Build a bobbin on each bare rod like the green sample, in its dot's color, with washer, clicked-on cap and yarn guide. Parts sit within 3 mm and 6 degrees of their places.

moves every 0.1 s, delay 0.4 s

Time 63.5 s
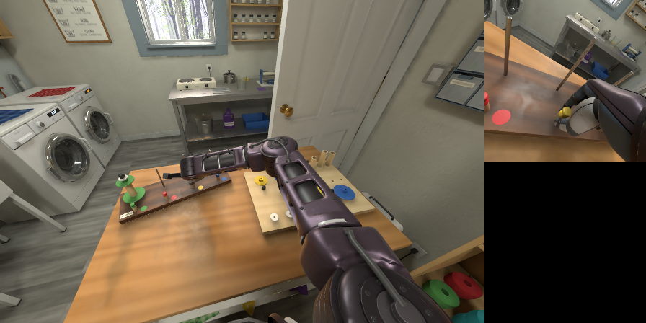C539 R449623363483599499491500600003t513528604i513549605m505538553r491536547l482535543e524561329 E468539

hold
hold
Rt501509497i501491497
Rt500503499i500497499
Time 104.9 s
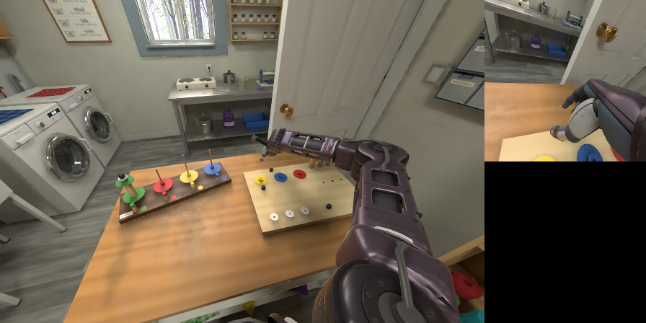C539 R530610394469594514541500591022t513515604i513563606m506536562r491533556l482533550e579556314 E468539

R557490504501504499500
R558490504501503500500
R557490503500503500500
R557490504500504500500
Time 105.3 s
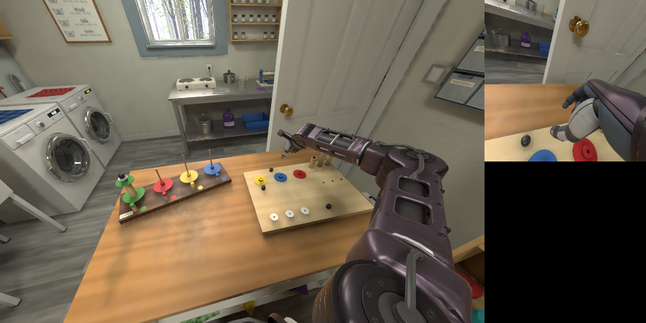C539 R554606395469594515545501589022t513515604i513563606m506536562r491533556l482533550e587555306 E468539

R554492504500504499500
R550496503500503499500
R541501502501502499500
R528507501501502500500
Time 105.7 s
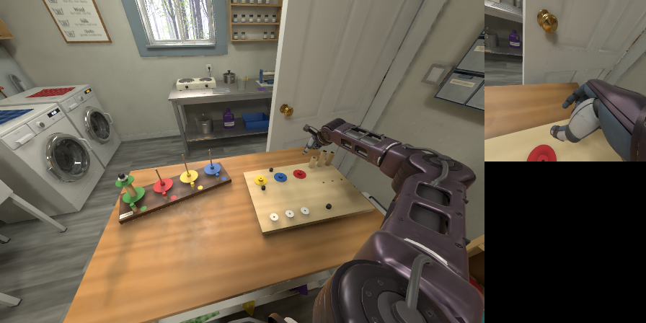C539 R577602397470594516549501587022t513515604i513563606m506536562r491533556l482533550e590555302 E468539

R516509501
R506507500
hold
hold
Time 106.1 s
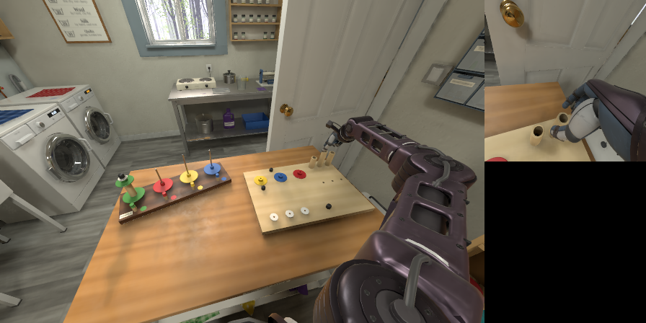C539 R596601399471594518552500585022t513515604i513563606m506536562r491533556l482533550e589555304 E468539

hold
R498500499
R498501499
R494508501
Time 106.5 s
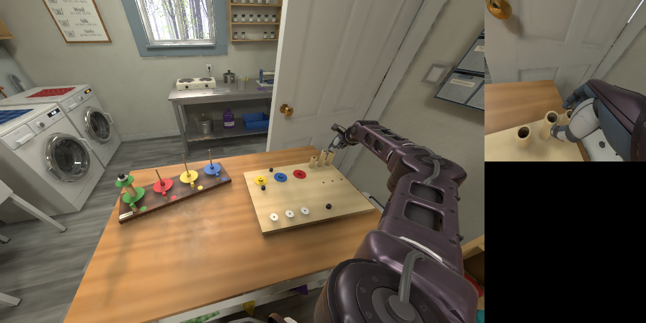C539 R599604399470594518553500585022t513515604i513563606m506536562r491533556l482533550e588556304 E468539

R490515502t500505500i500494500
R490517502
R494513501t500505500i500494500
R498507499t500504500i500494500
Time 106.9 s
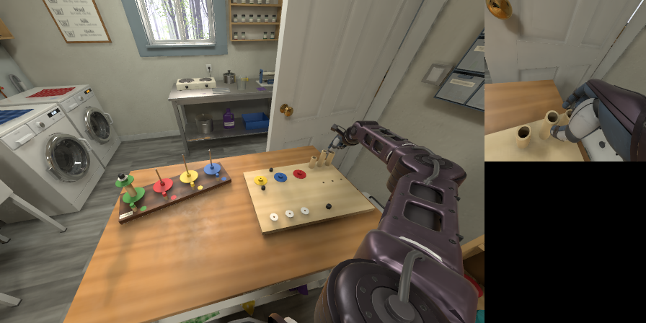C539 R599605399471594518553500585022t513515604i513563606m506536562r491533556l482533550e588556305 E468539

Rt500504500i500494500
R498500499t500504500i500494500
Rt500505499i501494498r500500499
Rt501511497i502489496m500500498r500500498l501501498
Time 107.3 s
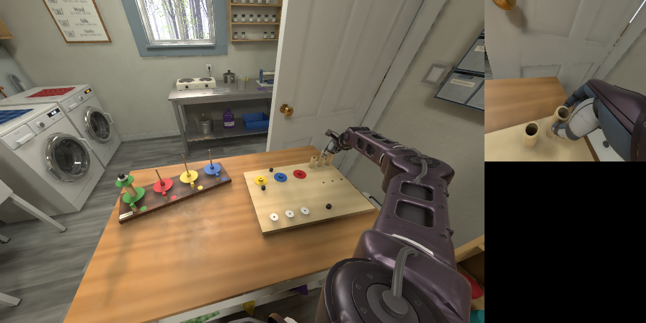C539 R597611400471594518553500585013t513521604i513556606m506536562r491533556l482533550e587558306 E468539

Rt501516495i502485494m500500497r500500497
Ri502486495
Rt501516495i502485495m500500497r500500498l500500498
Rt501516496m500500497r500500498
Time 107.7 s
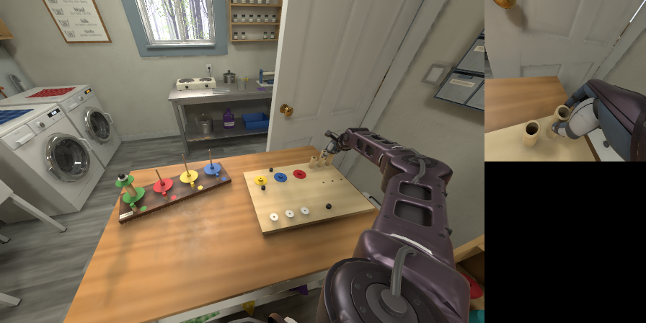C539 R596611400471594518553500585011t513521605i513554606m506536562r491533555l482533549e587558306 E468539

R498499498t501515496r500500498l500500498
hold
R498499499m500500497r500500498l501501498
hold
hold
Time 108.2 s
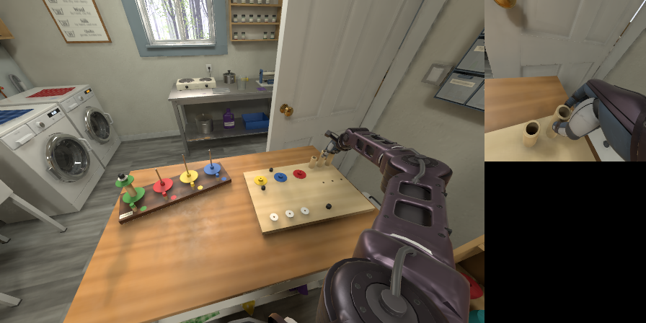C539 R596611400471594518553500585010t513522604i513553605m506536557r491533552l482533547e587558306 E468539

Rm500501498r500501498l500500498
R499495498
R499489498
R499478498
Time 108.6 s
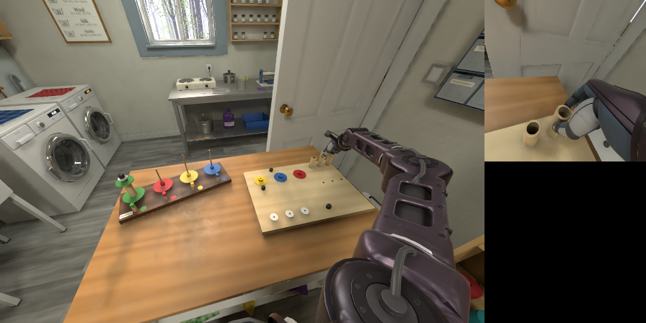C539 R596611400471594518553500585011t513522604i513553605m506536555r492533550l482534545e587558306 E468539

R499468499
R496458499t501516496r500501499l500501500
R491452498
R481453496500499500500
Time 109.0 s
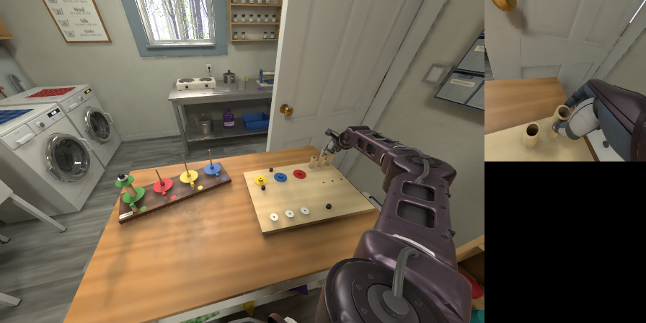C539 R596607400471594518553500585011t513522604i513553605m506537553r492534548l482534543e587557305 E468539

R469458494500498500500
R457468493500496500500
R448478492500496500500
R444487492499496500500
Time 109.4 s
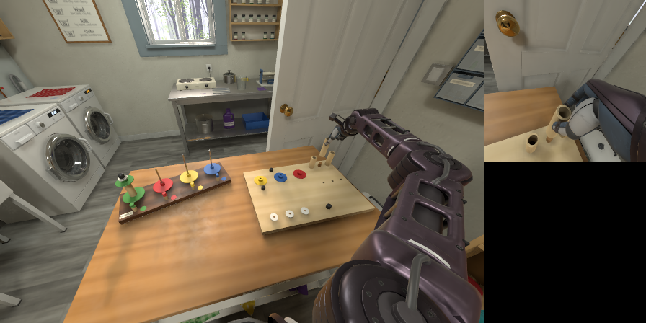C539 R593590400471594518553500585011t513522604i513554605m506537553r492535547l482535543e589553304 E468539

R443493492499496500500
R442496492500495500500
R442496491500495500500
R443496491500496500500
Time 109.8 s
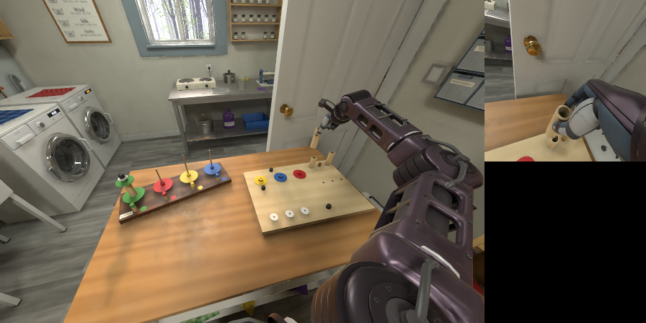C539 R574580397470594517549500587011t513522605i513554605m506537553r492535547l482535543e589552303 E468539

R442495491500496500500e485496513
R442496491500496500500e483494515
R443495491500495500500
R443496491499495500500
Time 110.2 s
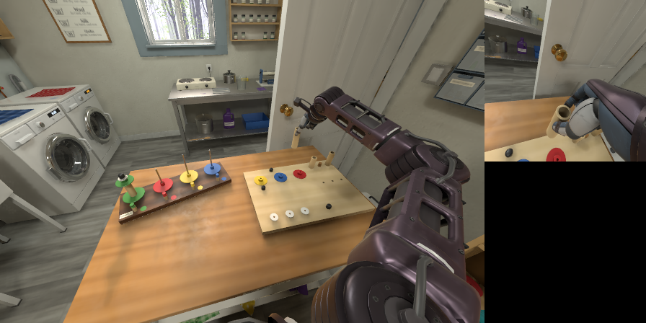C539 R551578394470594515544500590011t513522605i513554605m506537553r492535547l482535543e586552307 E468539

R444495492500496501500
R443496492500496501500
R443496491500496500500e472492517
R442496491500495500500e468485517
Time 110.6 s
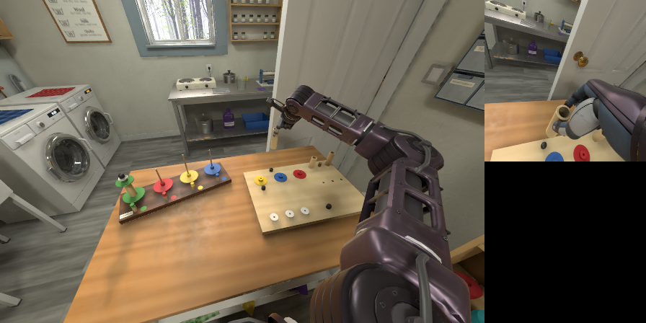C539 R529577391469594513538500593011t513522605i513554605m506537553r492535547l482535543e579550314 E468539

R443495491500495500500e466478515
R444495491500496500500e465476512
R444495491500496500500e462474510
R444495491500496500500e460477508
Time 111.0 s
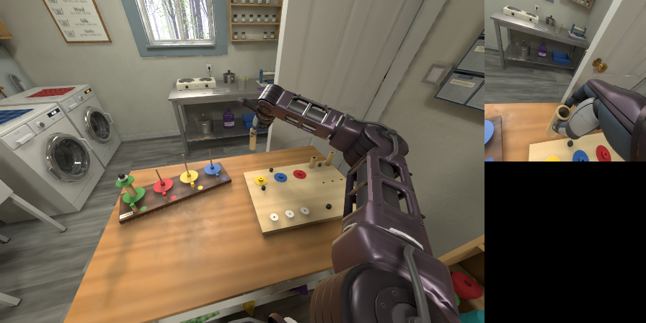C539 R506576387468594511533500595011t513522605i513554605m506537553r492535547l482535543e567547321 E468539

R444495491500496500500e456484508
R443495491500496500500e454491507
R443496491500496500500e453495505
R444496491501496501500e455497502
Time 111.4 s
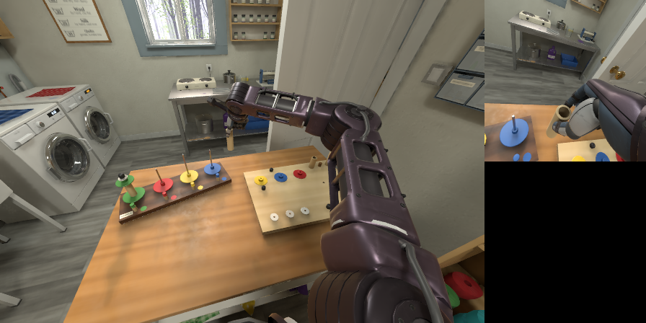C539 R483574384467594509527500596011t513522605i513554605m506537553r492535547l482535543e551537325 E468539

R445496491501496501500e455498499
R452496491500496500500
R462498493500497500500
R472500495
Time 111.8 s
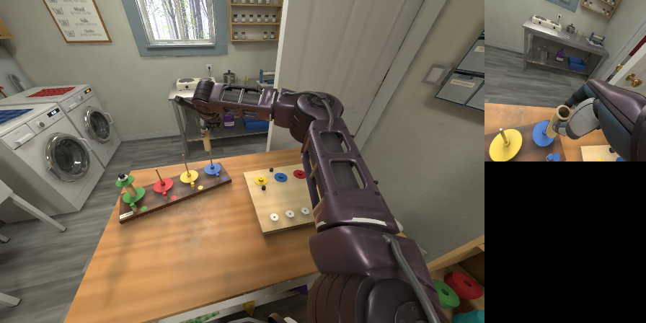C539 R461573381467594507522500598011t513522605i513554605m506537553r492535547l482535543e533534327 E468539

R480502496501499501500
R487503496
R493503498500499500500
R498502499
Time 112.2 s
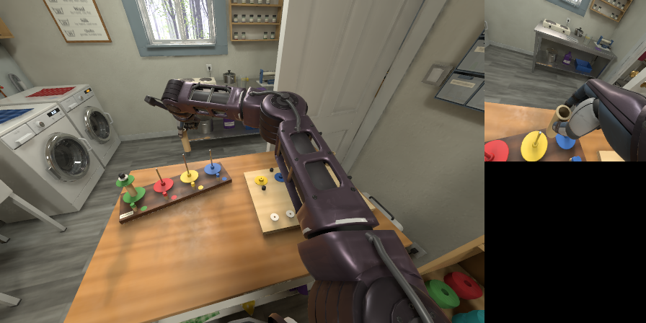C539 R444572379467594506518501598011t513522605i513554605m506537553r492535547l482535543e518534326 E468539

hold
R500500498501500500500
R500499498
hold
